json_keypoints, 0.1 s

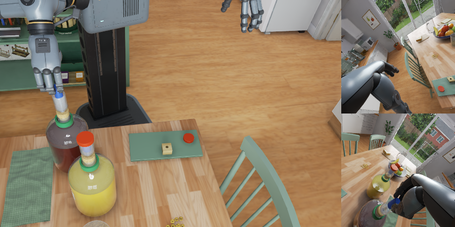R 518 -348 357, -1 -1 -100, 96 -29 -1, 15, tips 17 30 124, 25 62 125, 6 62 125, -13 56 121. L 565 199 473, 0 0 -100, -100 0 0, 96, tips 17 13 122, 29 -106 123, 6 -107 125, -18 -107 121. Camera 1181 -431 939, -55 39 -73, 49 87 9
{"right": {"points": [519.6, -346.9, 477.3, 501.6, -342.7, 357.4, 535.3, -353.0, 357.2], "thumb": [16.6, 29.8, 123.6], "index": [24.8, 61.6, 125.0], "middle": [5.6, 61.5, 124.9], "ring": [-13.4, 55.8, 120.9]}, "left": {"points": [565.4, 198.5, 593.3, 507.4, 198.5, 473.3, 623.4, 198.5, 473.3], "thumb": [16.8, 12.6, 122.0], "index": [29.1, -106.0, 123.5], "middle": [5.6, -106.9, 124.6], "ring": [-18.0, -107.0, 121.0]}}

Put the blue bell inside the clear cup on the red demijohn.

{"right": {"points": [519.0, -346.7, 463.8, 508.1, -344.6, 343.9, 527.7, -350.6, 343.8], "thumb": [17.5, 35.3, 122.1], "index": [24.8, 58.2, 124.1], "middle": [5.6, 60.4, 124.0], "ring": [-13.4, 55.7, 120.9]}, "left": {"points": [565.4, 198.4, 593.3, 507.4, 198.4, 473.3, 623.4, 198.4, 473.3]}}
